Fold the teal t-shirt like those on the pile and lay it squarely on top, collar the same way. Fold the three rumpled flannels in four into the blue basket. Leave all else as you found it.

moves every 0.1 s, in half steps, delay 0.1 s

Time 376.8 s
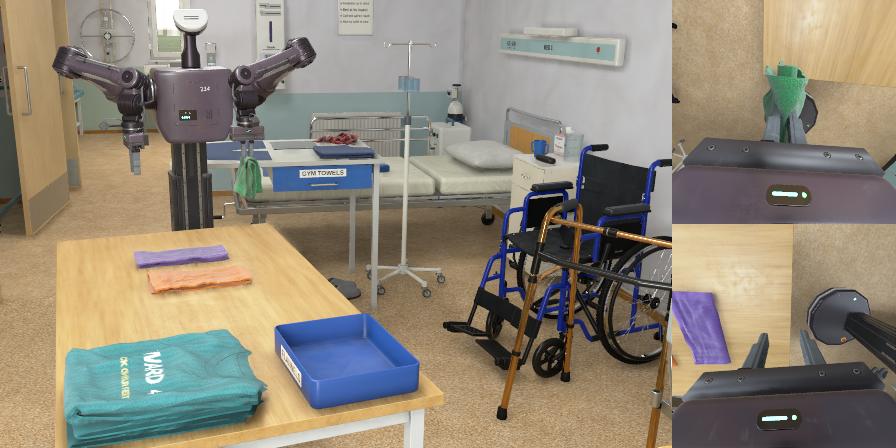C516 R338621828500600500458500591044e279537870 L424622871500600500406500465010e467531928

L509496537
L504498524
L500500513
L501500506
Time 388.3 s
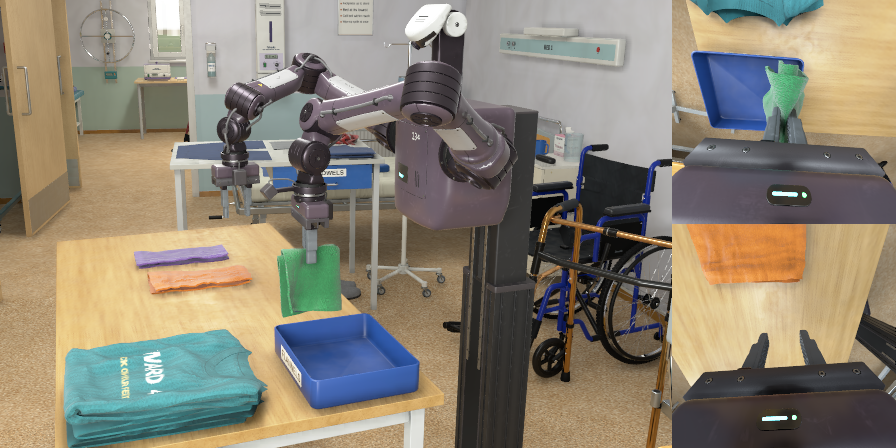C516 R436621695500600500592500540044e480537754 L485621607500600500468500595010e539531559

L523518500506500502500
L526524500508500503500
L527528498506500502500
L526528500506500502500
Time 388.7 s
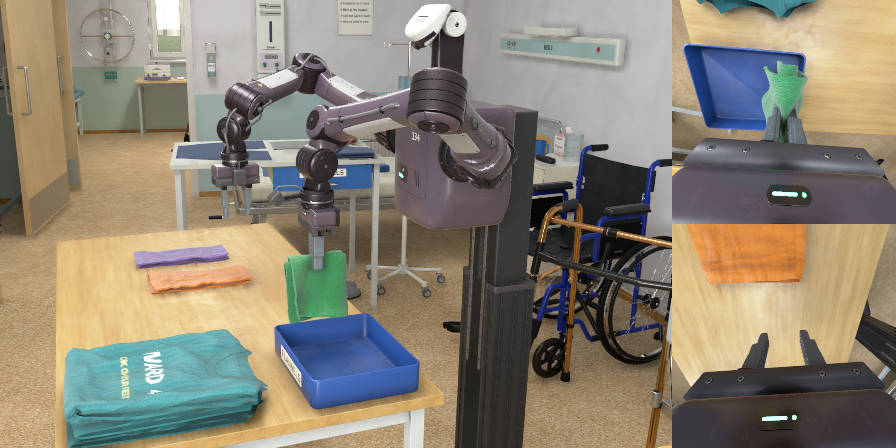C516 R436621695500600500592500540044e480537754 L489625607499600503467496594010e542534555

L524530499508500503500
L521532499510500503500
L518532499512500504500
L517532498512498504500
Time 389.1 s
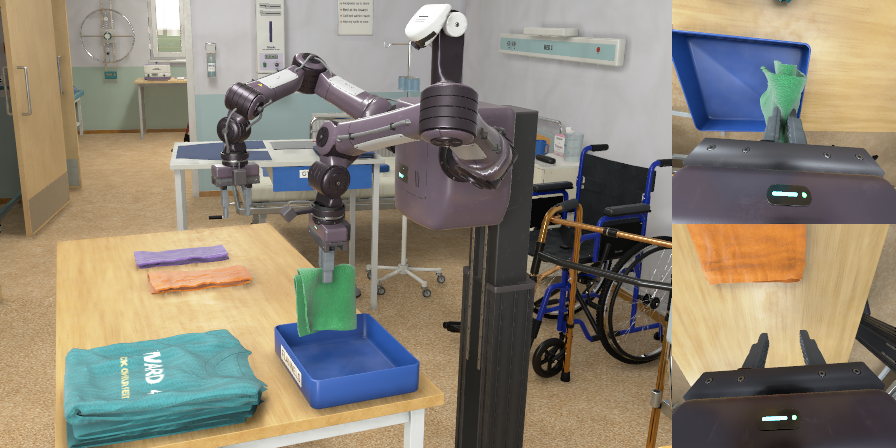C516 R436621695500600500592500540044e480537754 L494632606497600509467491594010e546540550

L512532497512498504500
L510534497513498505500
L508534496513498505500e525524484
L507534495513500505500e525526484
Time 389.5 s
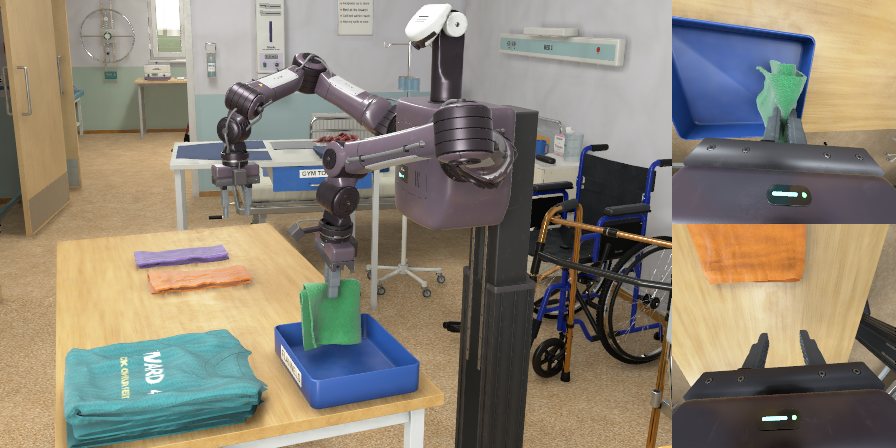C516 R436621695500600500592500540044e480537754 L496640606494598518466481592009e552547545

L506530489515500507500e536542480
L508528483515500507500e546550477
L511518476512500504500e542540485
L513512470509500505500e548532487
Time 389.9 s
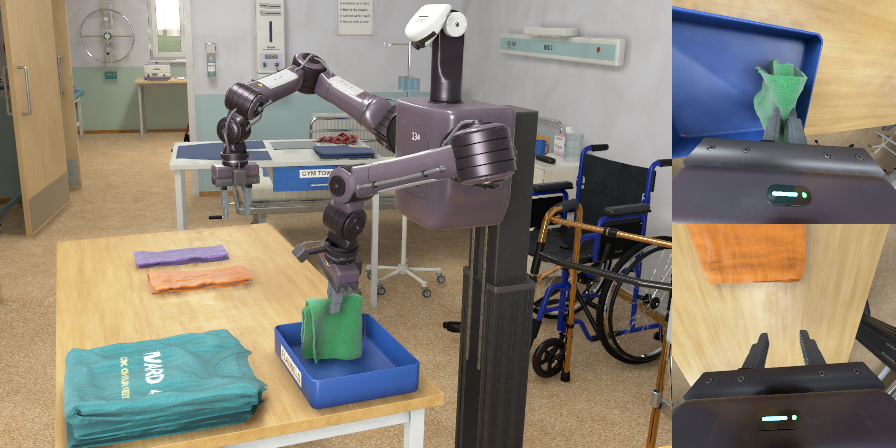C516 R436621695500600500592500540044e480537754 L497647603490595528467470589009e560555541

L513510470509500505500e549532490
L513510470508500503500e539526495
L513510470509500502500e535518497
L513512470509500502500e535518497
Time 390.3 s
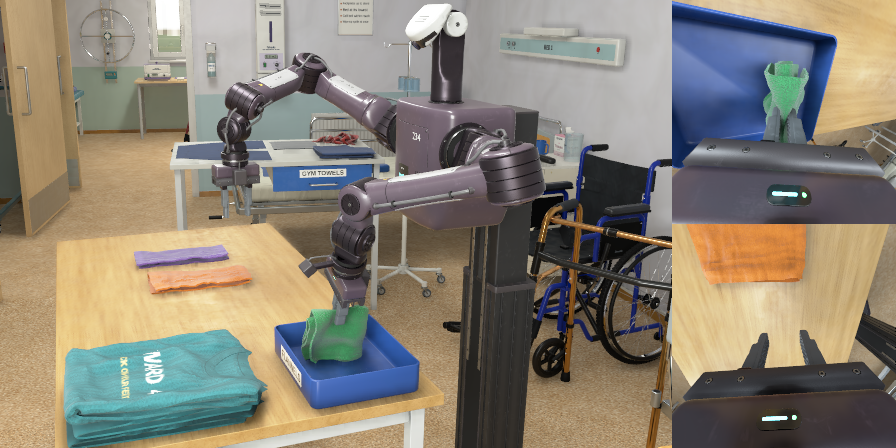C516 R436621695500600500592500540044e480537754 L500650596487593534468463587009e571561538

L513514470508500503500e533520500
L514514473508500503500e530520501
L513516474509500505500e529518502
L511520473509500505500
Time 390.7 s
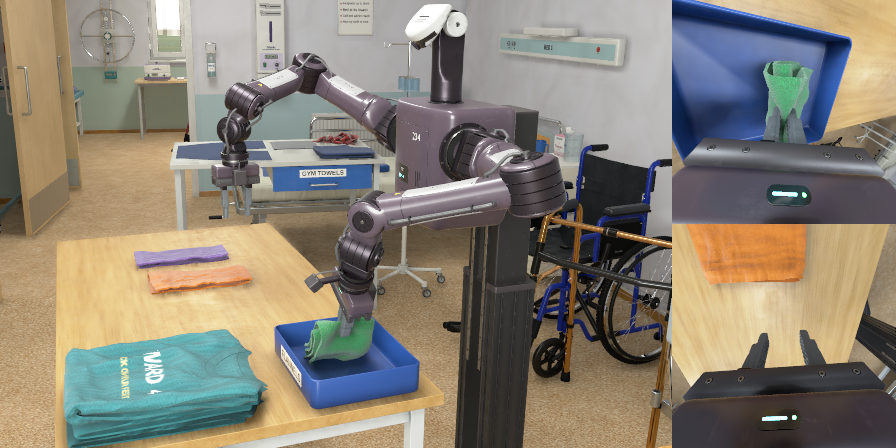C516 R436621695500600500592500540044e480537754 L502653590485591540468458585009e579566538

L511520476510500503500
L510522477512500504500
L510524477512500504500
L510524477511500506500
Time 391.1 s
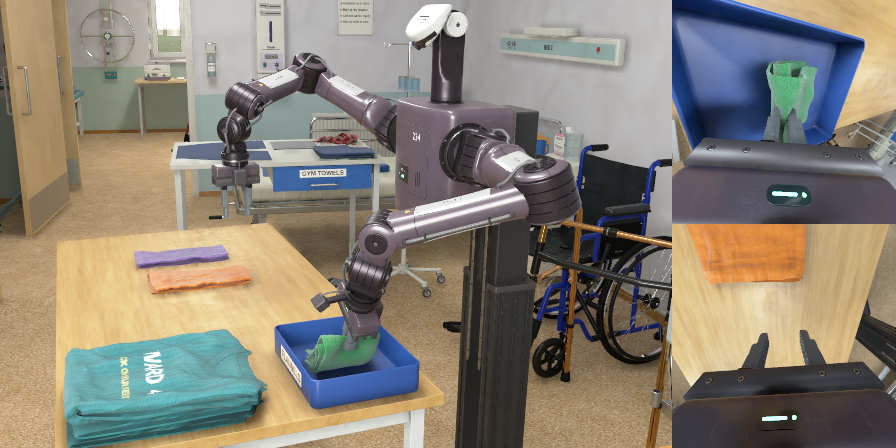C516 R436621695500600500592500540044e480537754 L504658584483587547470450581009e585569539

L510524480509500505500
L509524482508500503500
L507520485508500503500
L506514489506500502500
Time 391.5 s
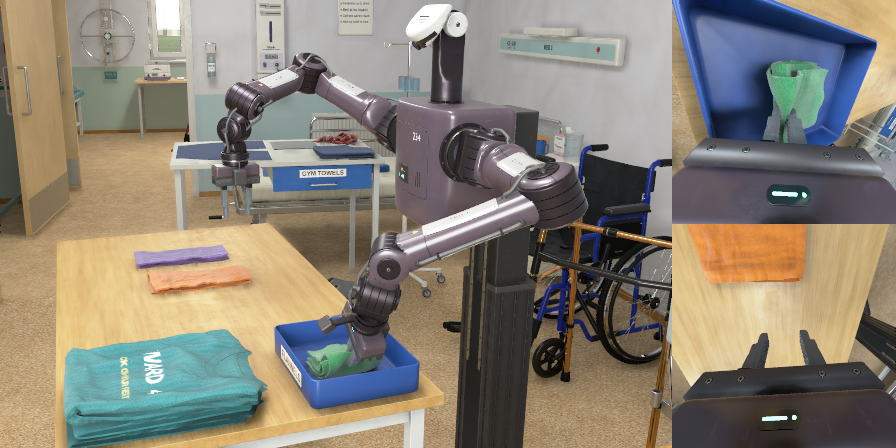C516 R436621695500600500592500540044e480537754 L506664579480583553471444578009e587570539

L505508494
L503504500502500501500
hold
hold
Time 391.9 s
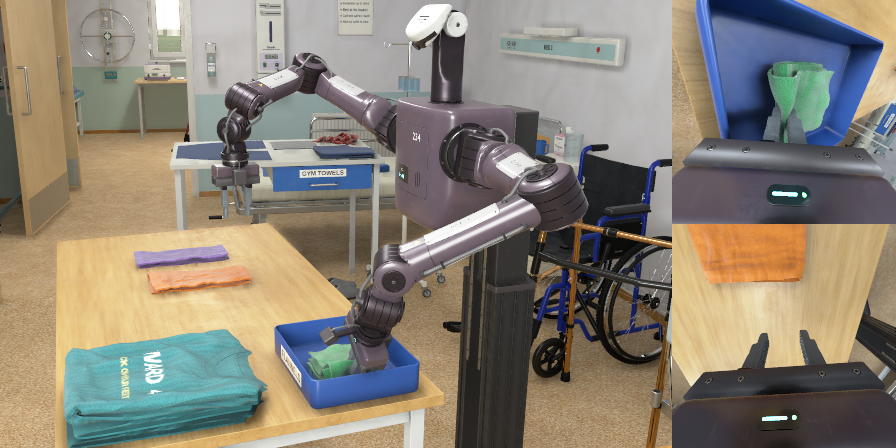C516 R436621695500600500592500540044e480537754 L507666577480581555472441576009e587570539

hold
hold
hold
L500498503
hold
L500498503
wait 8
L502498504500500500527
hold
L502498501
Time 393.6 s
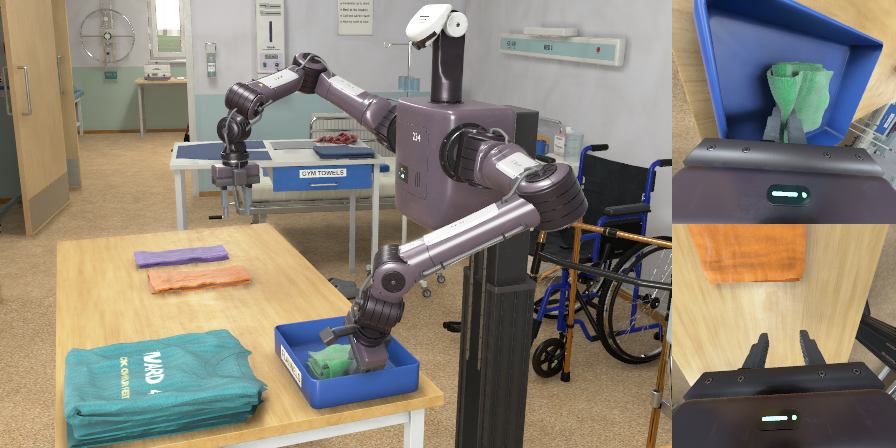C516 R436621695500600500592500540044e480537754 L507666577480581555472441576009e587570539

hold
hold
hold
hold
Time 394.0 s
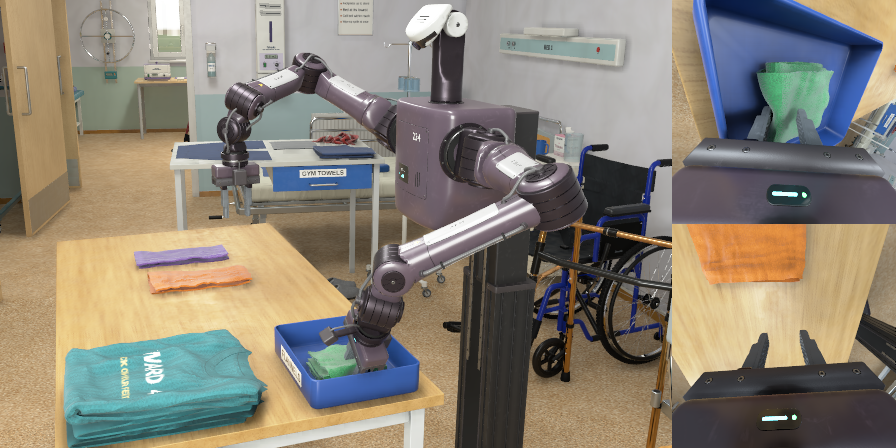C516 R436621695500600500592500540044e480537754 L507666577480581555472441576036e587570539

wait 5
L504492498
L505482491
L508470481498500499500
L512458471492500497500
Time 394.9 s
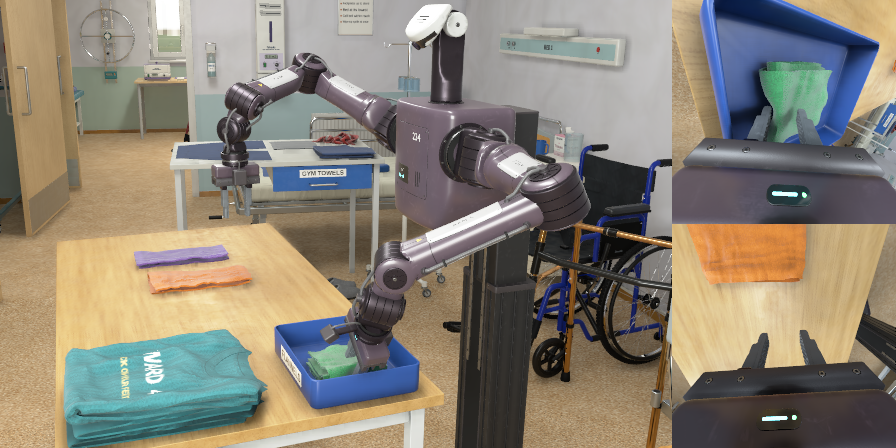C516 R436621695500600500592500540044e480537754 L507664575480581555472441576036e588570539

L513450470487498495500
L511448476485498493500
L507456485487492490500
L504468495490480487500
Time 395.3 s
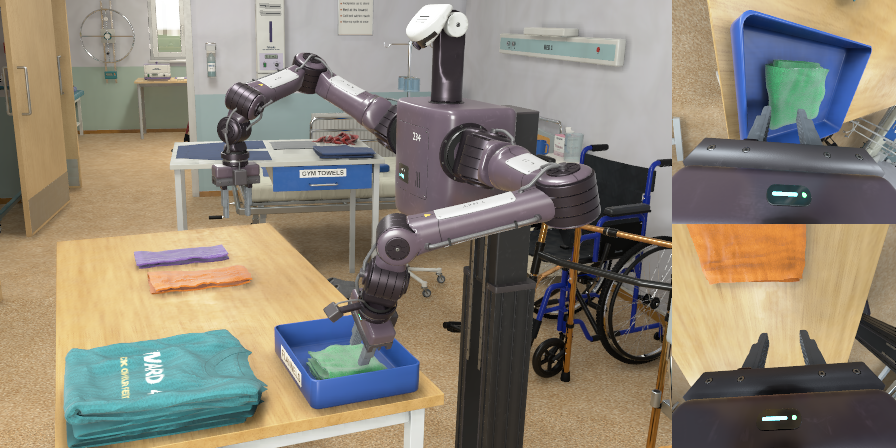C516 R436621695500600500592500540044e480537754 L510654569482587547468450580036e593570540

L500476500490474484500
L498476503490472484500
L498474506488472486500
L498472506488472486500
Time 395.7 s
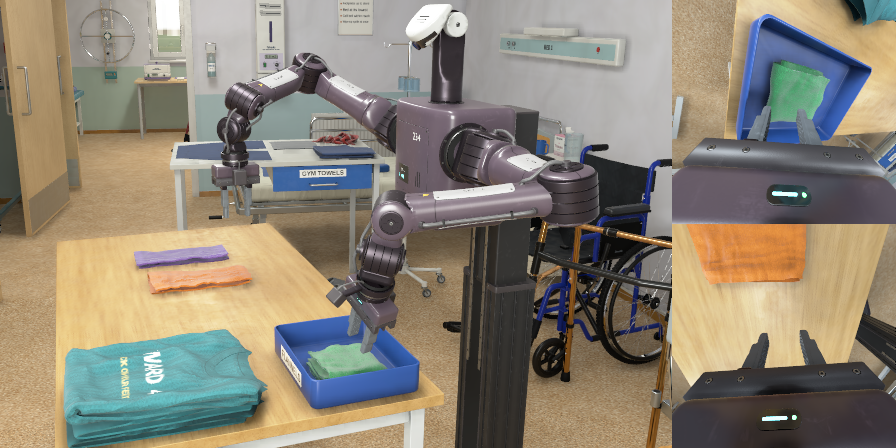C516 R436621695500600500592500540044e480537754 L509648569484592536447461575036e593570540

L498472506490472484500
L497474508490472484500
L497474508490472484500
L497474508490472484500
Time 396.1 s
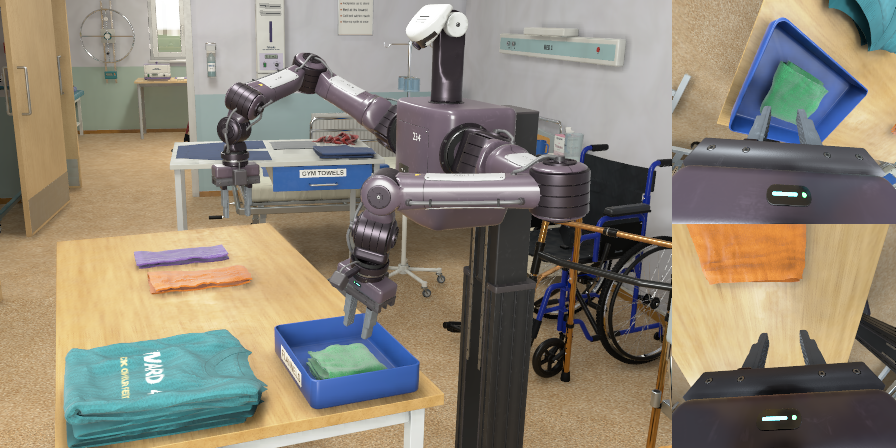C516 R436621695500600500592500540044e480537754 L508642570488596525428474564036e589568539

L498476506493472487500
L498480506495470491500
L499482507493468492500
L498482506494468495500
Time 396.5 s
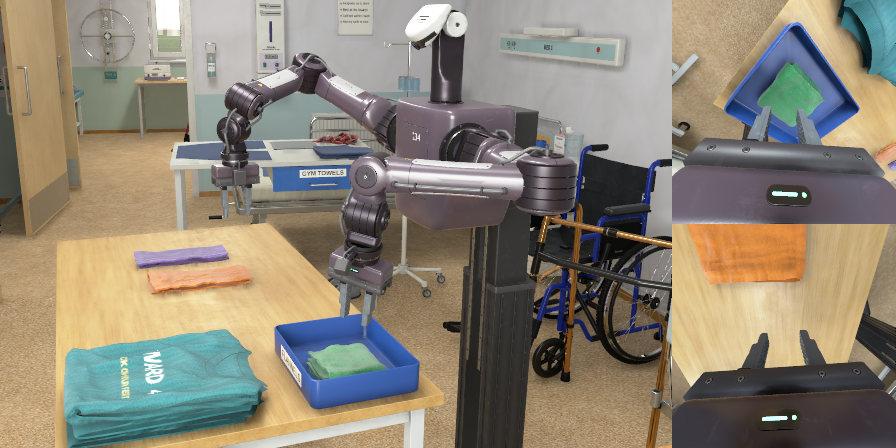C516 R436621695500600500592500540044e480537754 L507638571492598518413485547036e584565539

L498482506495468493500
L497484508495466493500
L497484508494466495500e480476500
L498484509495468496500e480472502
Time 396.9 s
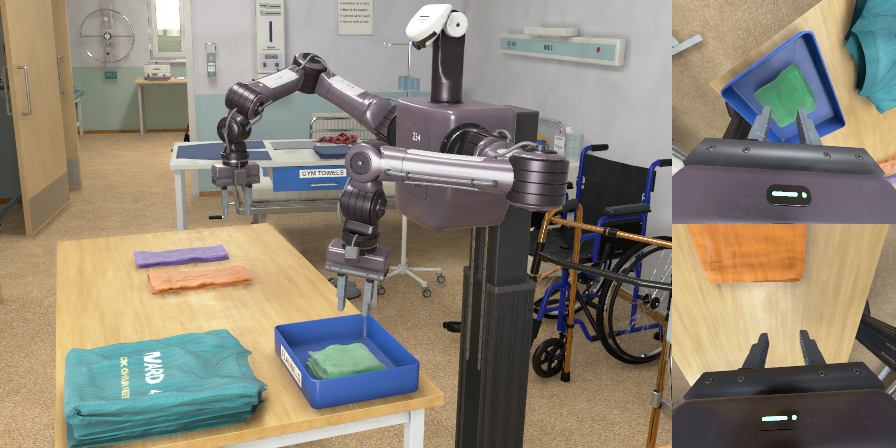C516 R436621695500600500592500540044e480537754 L506634572493599511403491524036e580563538

L498482509497468495500e478472503
L499484507495468493500e475470503
L498484509495468493500e473466505
L498484509495466493500e473468505
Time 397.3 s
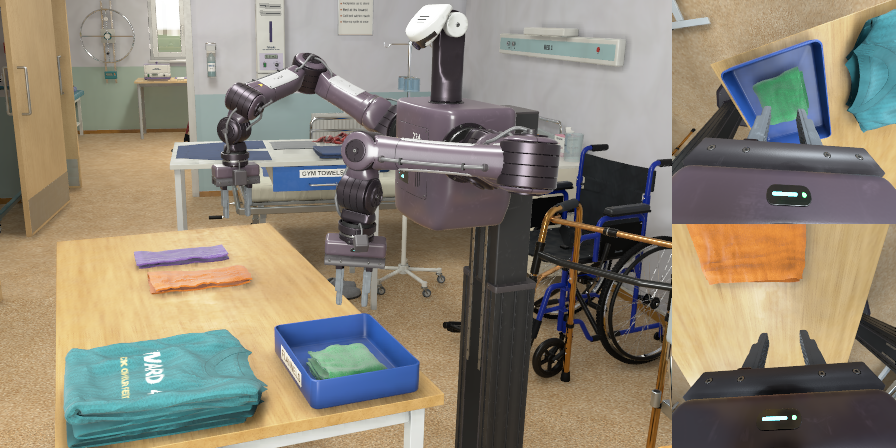C516 R436621695500600500592500540044e480537754 L506631574495600506400495500036e576557539

L498484509495466493500e473472505
L497486510494468495500e471470508
L498486509495472496500e475472509
L499488507498478496500e479478507
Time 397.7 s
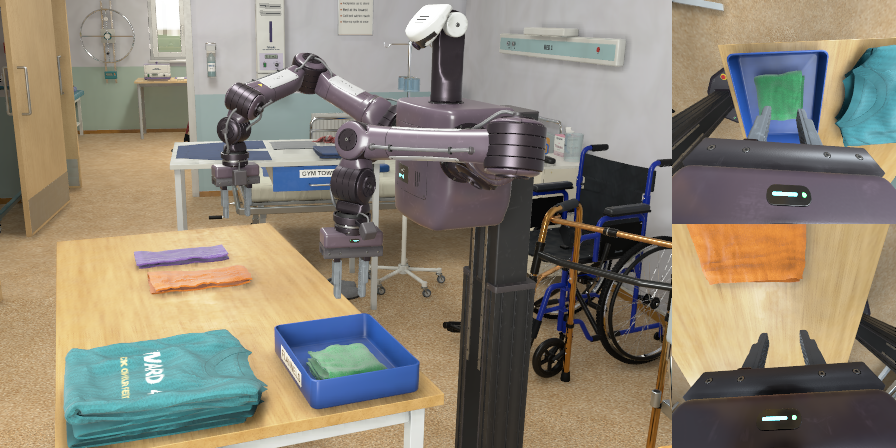C516 R436621695500600500592500540044e480537754 L505628575498600501403498475036e571551540

L501492506498484496500e483482505
L500496503498490499500e488486506
hold
hold
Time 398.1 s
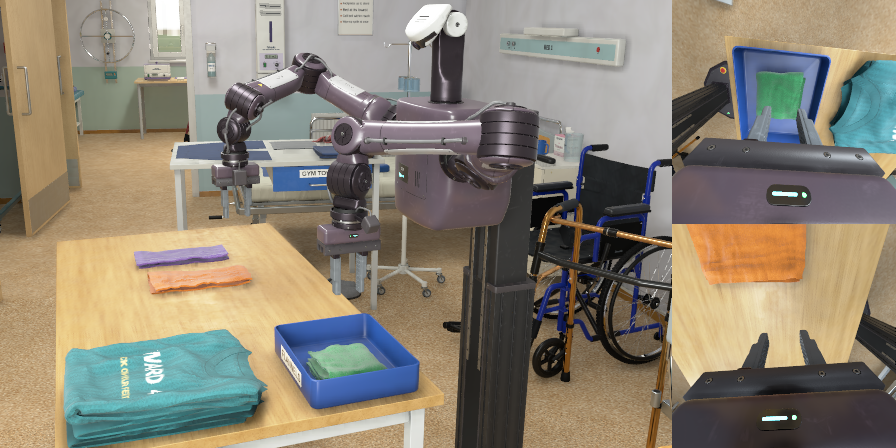C516 R436621695500600500592500540044e480537754 L504626576500600500406500465036e568547542

hold
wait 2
B501496500
B501490500
B502482501
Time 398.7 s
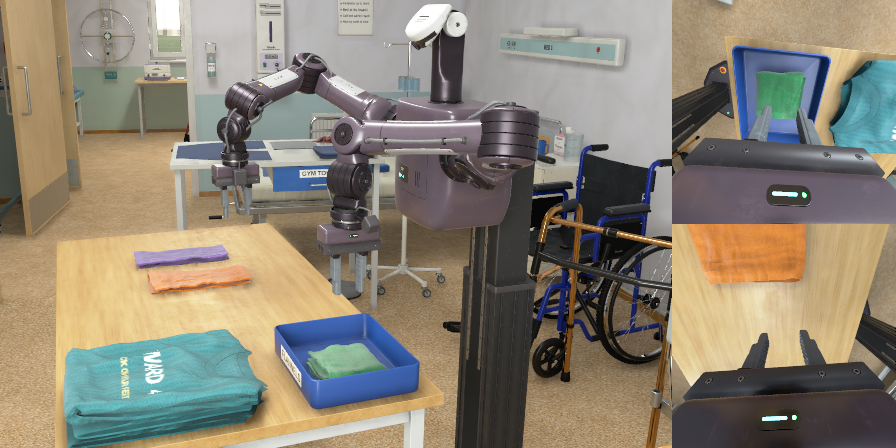C516 R436621695500600500592500540044e480537754 L504626576500600500406500465036e568547542

B503475501
B504468501
B505461501
L502498504 B506456501
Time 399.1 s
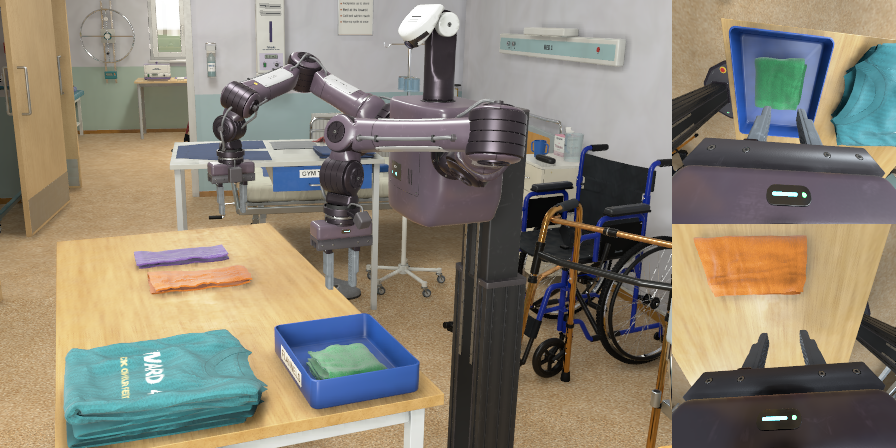C516 R432621704500600500592500540044e475537763 L500626585500600500406500465036e563546552

B506451501
B507447502
B508443502
B508439502
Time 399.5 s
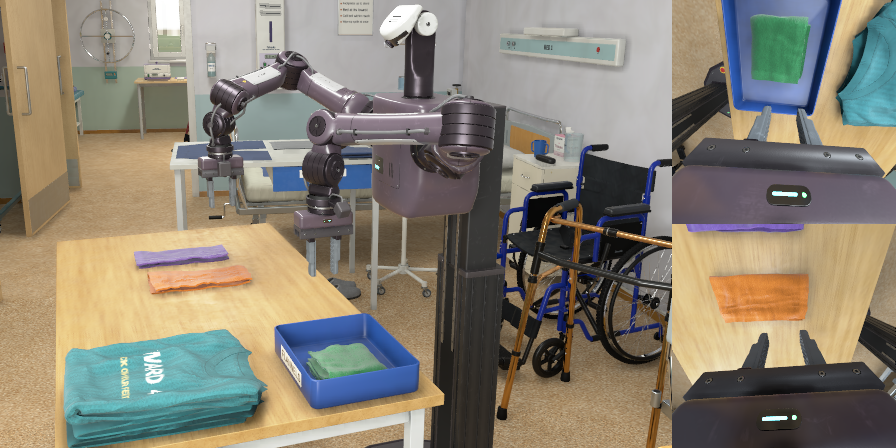C516 R422621723500600500591500541044e465537782 L491626605500600500407500464036e555547571

B508437502
B508435502
B508435502
B508435502
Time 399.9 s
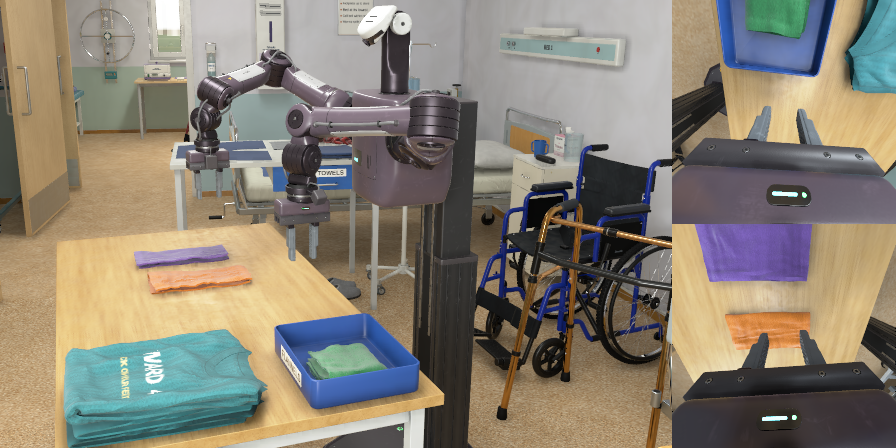C516 R409621748500600500591500541044e452537807 L479626630500600500407500464036e543547596

B508435502
B508436502
B508439502
B508443501
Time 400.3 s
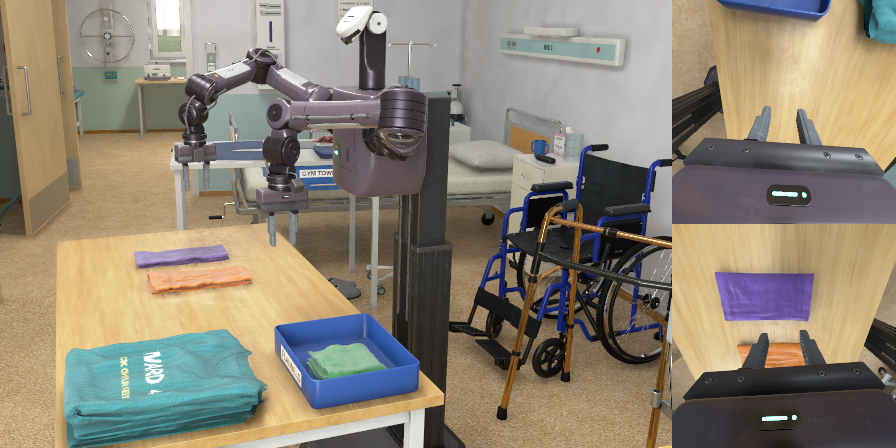C516 R396621773500600500591500542044e439537832 L466626655500600500407500463036e531547622

B507447501
B506451502
B505456502
B505462501
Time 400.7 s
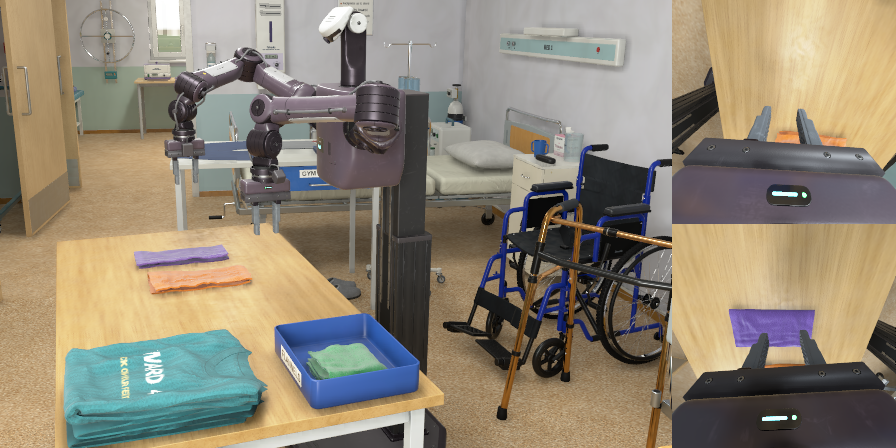C516 R384621794500600500591500542044e427537853 L455626677500600500407500463036e521547643

B504469501
B503476501
B502482501
B502489500
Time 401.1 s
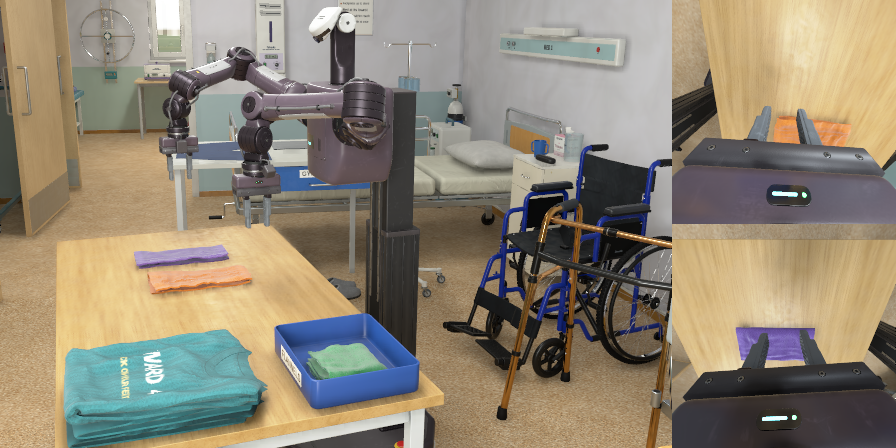C516 R378621807500600500591500543044e420537866 L449626690500600500407500463036e514547656

hold
hold
hold
hold
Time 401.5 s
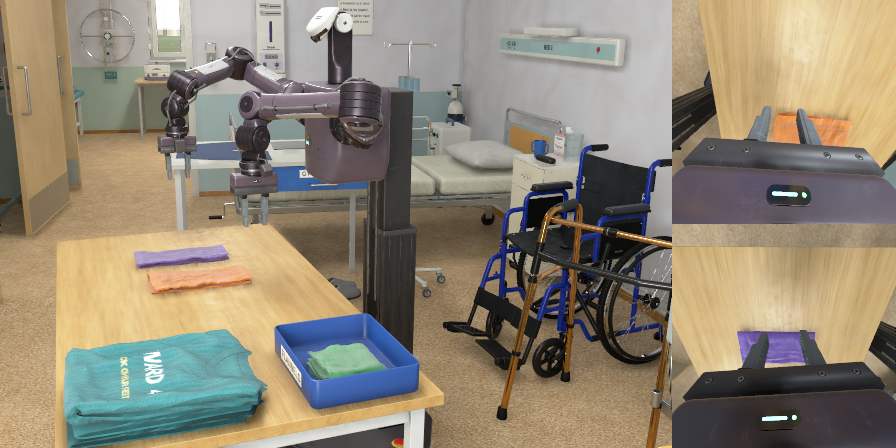C516 R377621809500600500590500543044e419537868 L448626692500600500407500463036e513547659

hold
hold
R505508491500500500526 L489504511500500500534e479484507
R507516475500502500500 L476512521e459472514
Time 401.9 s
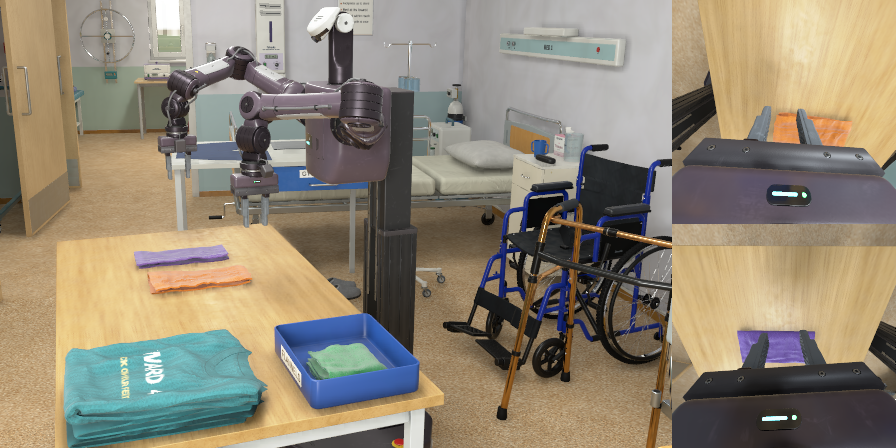C516 R377621808500600500591500543044e419537868 L448626691500600500407500463036e513547659

R508524461 L459520529500502500500e440472519
R510532452500504500500 L449528536e424480522
R511538447500504500500 L445530541500502500500
R512536446500504500500 L444530542
